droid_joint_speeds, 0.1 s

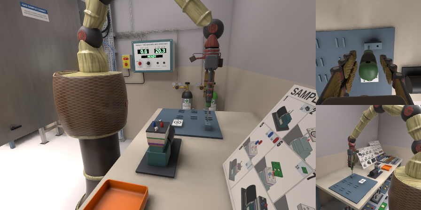R joints 18 27 36 74 1 43 -6, 636 -192 170, 0 1 -100, -22 -98 -1, 52. Torso joints 412. Camera 426 -908 336, -4 96 -28, 100 3 -3

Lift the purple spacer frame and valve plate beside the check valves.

[0.00, -0.07, 0.04, 0.08, 0.00, -0.04, 0.00, 0.60, 0.000]
